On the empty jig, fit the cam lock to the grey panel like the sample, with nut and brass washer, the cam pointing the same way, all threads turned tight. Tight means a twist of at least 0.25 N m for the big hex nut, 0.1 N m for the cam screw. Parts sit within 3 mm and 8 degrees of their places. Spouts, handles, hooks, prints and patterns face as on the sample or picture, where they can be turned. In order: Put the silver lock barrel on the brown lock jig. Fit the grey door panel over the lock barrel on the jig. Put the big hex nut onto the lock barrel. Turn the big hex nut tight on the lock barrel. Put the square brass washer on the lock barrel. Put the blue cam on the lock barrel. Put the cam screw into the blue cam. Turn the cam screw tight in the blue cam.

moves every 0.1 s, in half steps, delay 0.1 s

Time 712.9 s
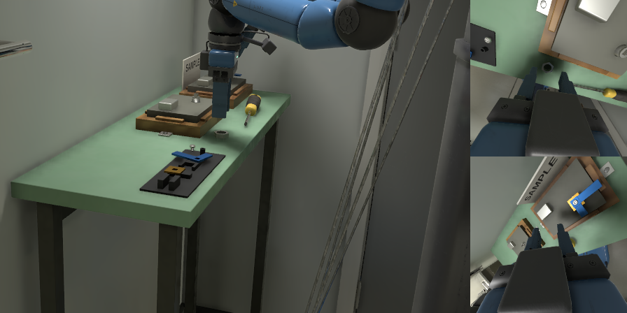C518 R499557636454588488565543563035e580521586 L496578557500600500513500599046e551519500

L504522498
L501514498
hold
hold
hold
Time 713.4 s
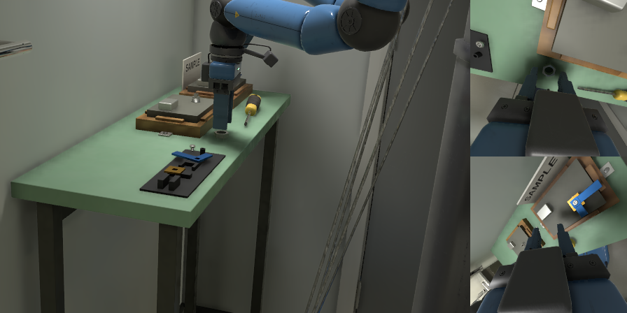C518 R499557636454588488565543563035e580521586 L497582557500600500517500599043e552519499

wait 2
L499510502
L499522502
L499522502
L500516500
L500512500
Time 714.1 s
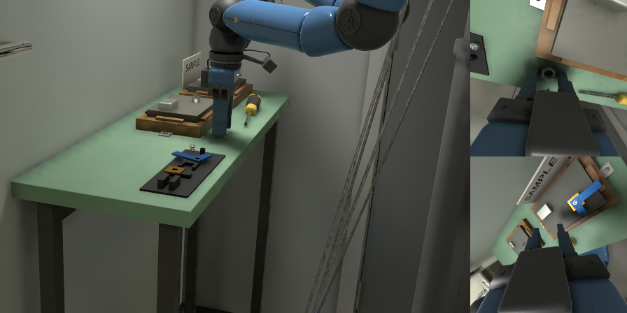C518 R499557636454588488565543563035e580521586 L497586557500600500517500599043e551519499

L500508500
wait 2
L501500498500500500475
hold
L500500500
hold
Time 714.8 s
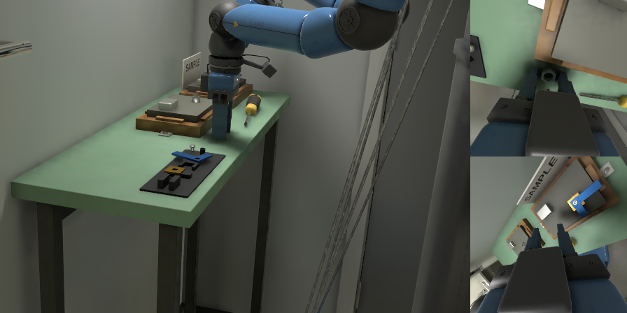C518 R499557636454588488565543563035e580521586 L497588557500600500517500599043e551519499

hold
hold
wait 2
L500478500500500500490
L499456502500496500500
L496442509500482500500
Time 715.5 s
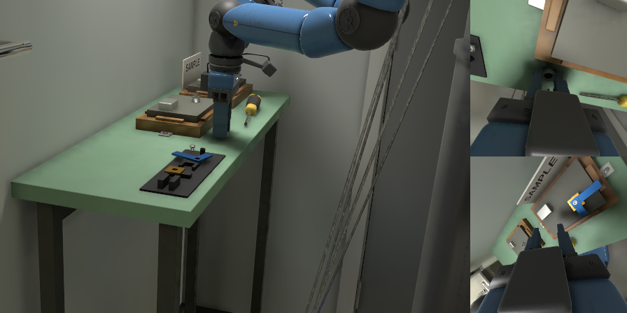C518 R499557636454588488565543563035e580521586 L497586557500600500517500599026e551519499

L493436517500468500500
L488446524498452499500
L487462530498440499500
L484474533500436500500
L484482533500436500500
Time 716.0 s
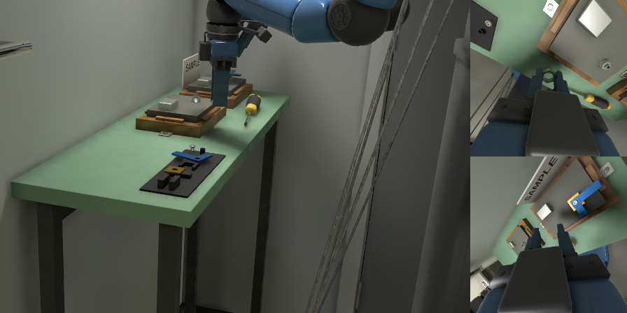C518 R499557636454588488565543563035e580521586 L494571562500600500480500598026e548517503

L484488533502434501500
L484492533502434501500
L484494533500434500500
L484498533500434500500
L484500533502434501500
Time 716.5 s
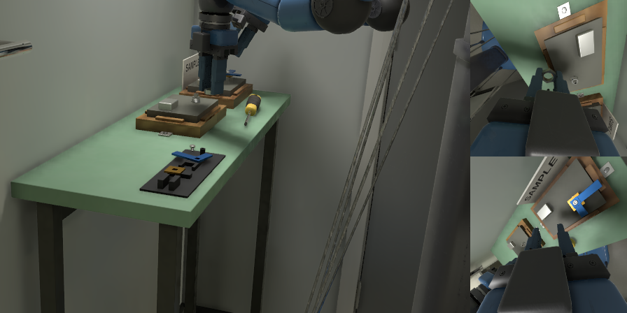C518 R499557636454588488565543563035e580521586 L490568572500600500426500567026e542514511

L484500533502436501500
L484500533500436500500
L485502531500434500500
L485502531502436501500
L485504528502440501500
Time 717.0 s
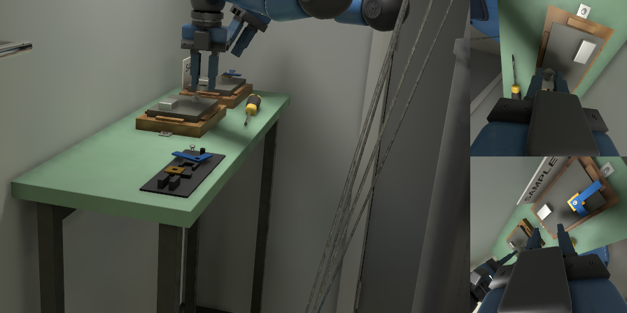C518 R499557636454588488565543563035e580521586 L485569581500600499401500511026e536509519

L487504525500448500500
L491506520500458500500
L494506515502470501500
L496506509502482501500
L499508504500490500500
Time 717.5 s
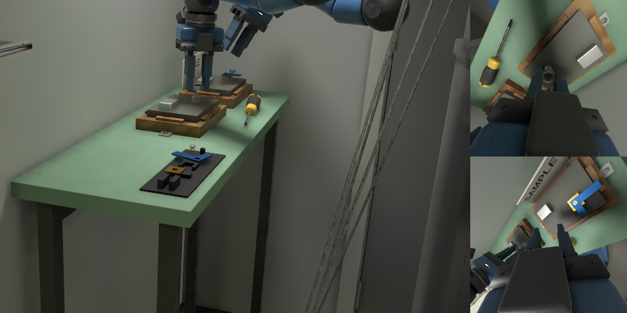C518 R499557636454588488565543563035e580521586 L482570587500600500406500466026e532505525

L499506502500494500500
L499502502
hold
hold
L500502500
L501506498
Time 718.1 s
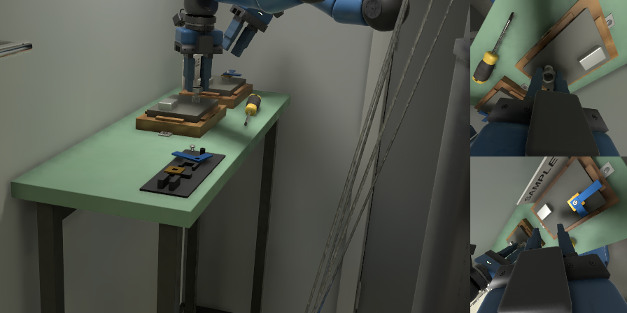C518 R499557636454588488565543563035e580521586 L482572588499600500408499461026e532504526

L501508498
L500510500
L500510500
L500510500
L500510500
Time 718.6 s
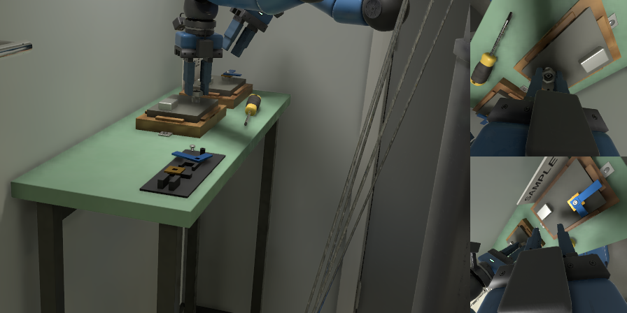C518 R499557636454588488565543563035e580521586 L482574588500600500408500461026e532504526

L500508500
L500506500
L500502500
hold
hold
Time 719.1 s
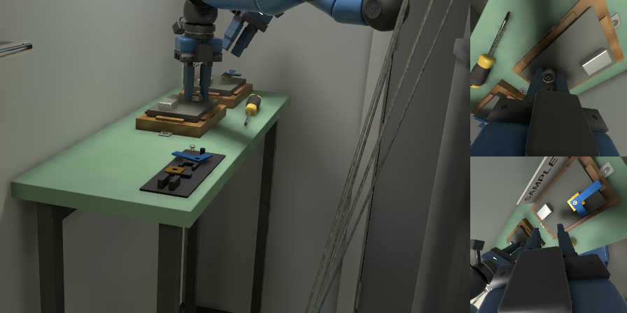C518 R499557636454588488565543563035e580521586 L482576588500600500408500461026e531503527

L500500500500548500500
L500500500500596500500
L500500500500612500500
L500500500500614500500
L500500500500616500500
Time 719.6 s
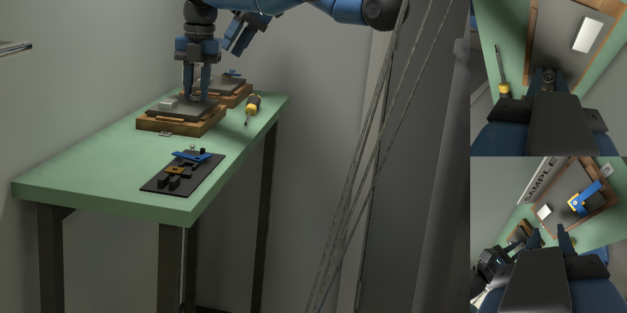C518 R499557636454588488565543563035e580521586 L482576588500600500404500529026e531503527

L502500501500616500500
L502500501500614500500
L502500501500614500500
L503500500500614500500
L501500498500616500500
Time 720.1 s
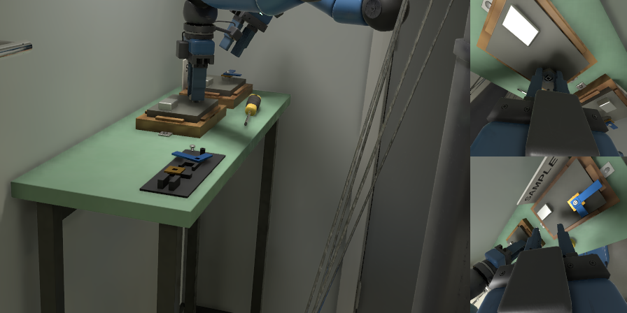C518 R499557636454588488565543563035e580521586 L482576588499600500482500598026e531503527

L501500498498616499500
L501500498498614499500
L501500498500614500500
L501500498500614500500
L501500498500614500500
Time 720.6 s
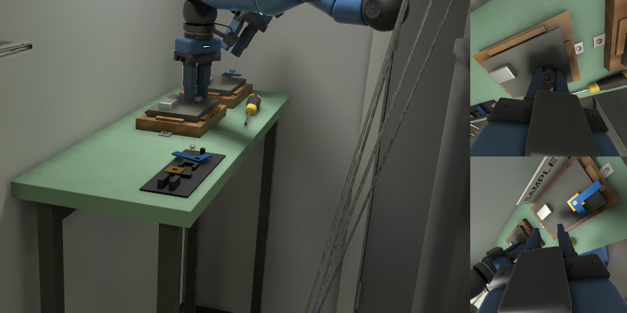C518 R499557636454588488565543563035e580521586 L482576588500600501580500560026e531503526

L501500498499614502500
L501500498499616502500
L501500498498616499500
L501500498498614499500
L501500498500614500500
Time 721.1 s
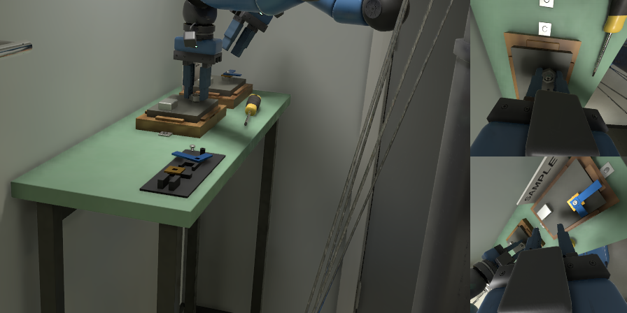C518 R499557636454588488565543563035e580521586 L482576588501600500590500456026e531503527

L501500498500616500500
L501500498500616500500
L500500500500614500500
L500500500500614500500
L500500500502614501500
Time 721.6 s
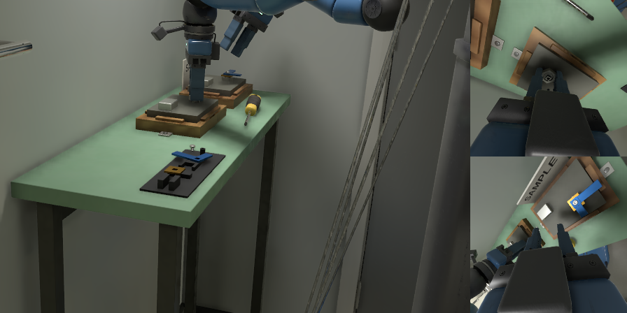C518 R499557636454588488565543563035e580521586 L482576588501600500502500400026e531503527

L500500500502606501512
L500500500500566500500
L500500500500524500500
hold
L500500500500492500500
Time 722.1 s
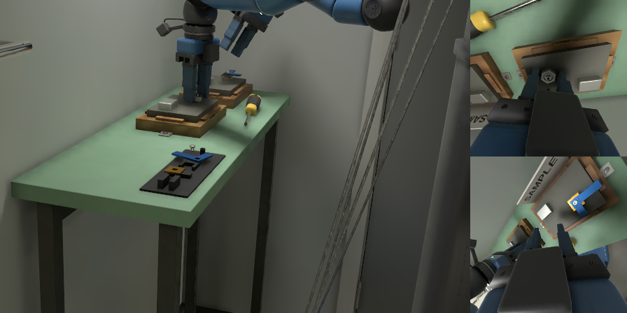C518 R499557636454588488565543563035e580521586 L482577588500600500442500418038e531503527

L500500500500450500500
L500500500500408500500
L500500500500390500500
L500498500500386500500
L500498500500386500500
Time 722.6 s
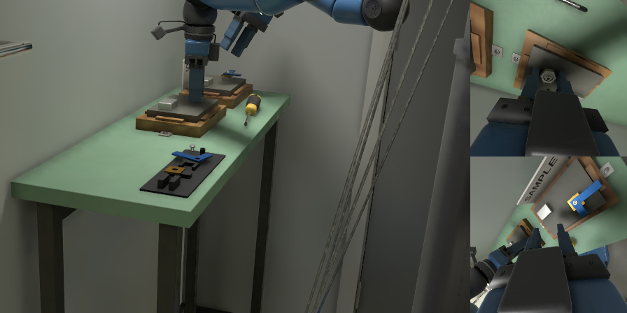C518 R499557636454588488565543563035e580521586 L482577588500600500508500400038e531503527

L501500498500386500500
L501500498500386500500
L500500500500386500500
L500500500500388500500
L500500500500388500500
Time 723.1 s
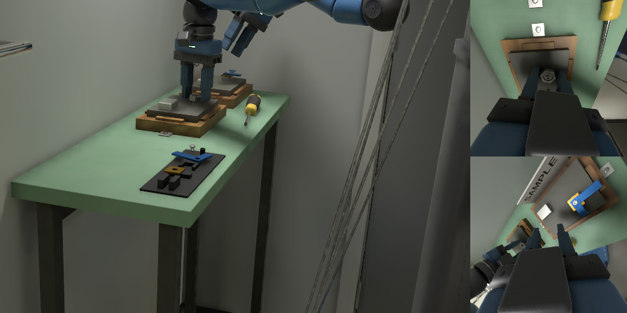C518 R499557636454588488565543563035e580521586 L482577588500600500592500461038e531503527

L500500500500386500500
L500498500500386500500
L502498501500386500500
L502500501500386500500
L500500500500386500500
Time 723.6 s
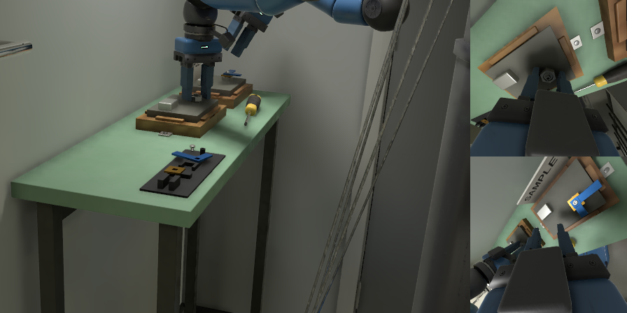C518 R499557636454588488565543563035e580521586 L482577588500600500577500564038e531503527

L500500500500386500500
L501500498500386500500
L500498500502388501500
L500498500502388501500
L500500500500386500500
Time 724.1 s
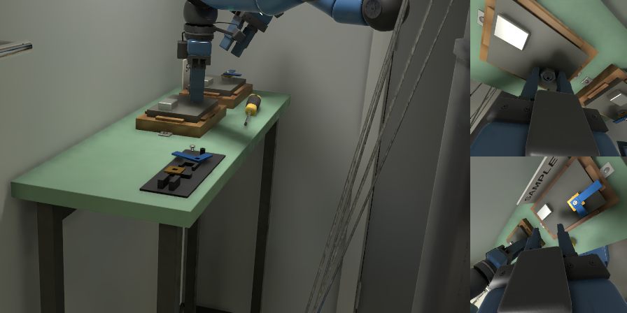C518 R499557636454588488565543563035e580521586 L482577588500600500479500598038e531503527

L500500500501386498500
L500500500500386500500
L501500498500386500500
L500498500500396500480
L500500500500436500500
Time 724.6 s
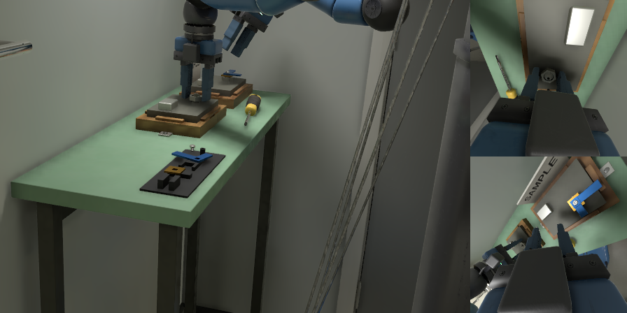C518 R499557636454588488565543563035e580521586 L482577588500600500404500527038e531503527

L500500500500478500500
hold
hold
hold
L501500498500508500500
L501500498500548500500
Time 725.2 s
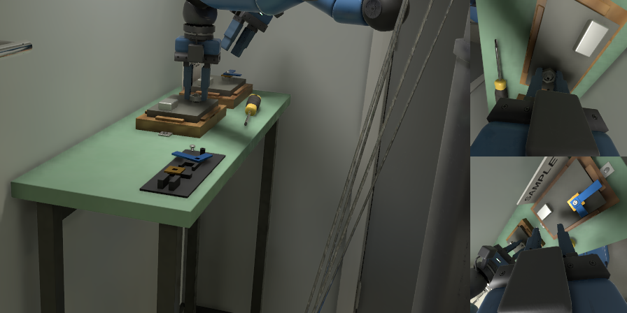C518 R499557636454588488565543563035e580521586 L482577588500600500400500509026e531503527

L500500500500592500500
L500500500500610500500
L500500500500612500500
L500500500500614500500
L500500500500614500500
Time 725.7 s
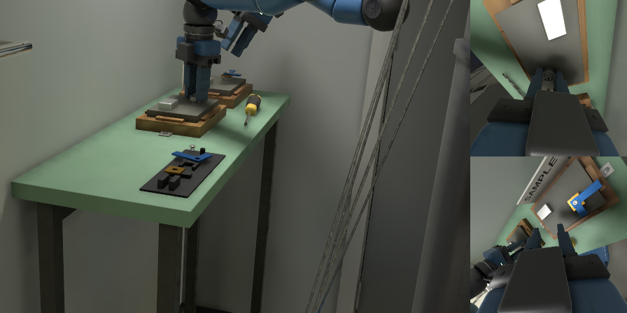C518 R499557636454588488565543563035e580521586 L482577588500600500437500577026e531503527

L500500500500614500500
L500500500500614500500
L500500500500614500500
L500500500500612500500
L500500500500614500500
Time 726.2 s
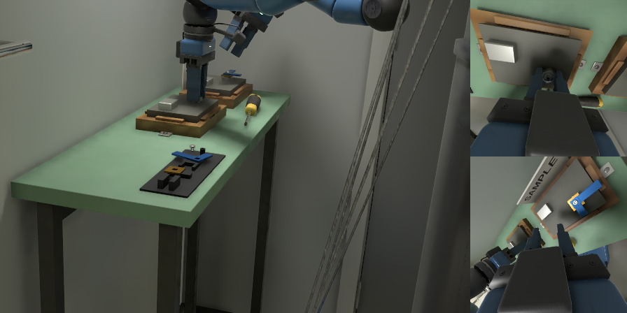C518 R499557636454588488565543563035e580521586 L482577588500600500540500592026e531503527

L500500500500614500500
L500500500500614500500
L500500500500614500500
L500500500500614500500
L502500501500614500500
